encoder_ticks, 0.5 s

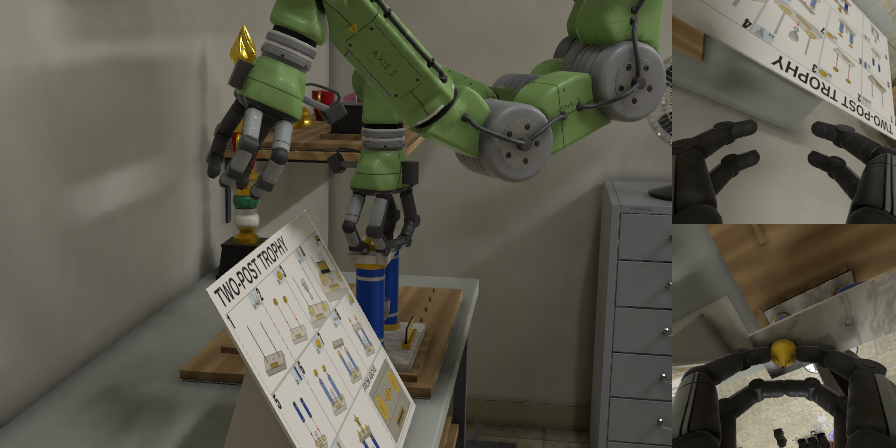R joints -52 7 52 49 128 138 -68, 380 185 947, 0 0 -100, -39 -92 0, 20, tips 18 -18 130, 18 18 130, -18 6 125, -18 -6 125. L joints 33 2 52 81 125 144 30, 507 471 1084, 35 19 -92, -50 87 -1, 54, tips 18 35 134, 18 -35 134, -18 -34 134, -18 35 134. Torso joints 777. Base. Camera 157 1586 1270, 20 -96 -19, -98 -20 0
1460,2125,2639,2607,3504,3616,1276,20,18,-18,130,18,18,130,-18,6,125,-18,-6,125,2428,2067,2641,2971,3465,3691,2390,54,18,35,134,18,-35,134,-18,-34,134,-18,35,134,777,0,0,2048

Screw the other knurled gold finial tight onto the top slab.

1469,2223,2480,2692,3472,3658,1977,5,18,-2,121,18,-5,117,-18,-3,119,-18,3,120,2427,2064,2644,2972,3463,3693,2389,54,18,35,134,18,-35,134,-18,-34,133,-18,34,134,778,0,0,2048
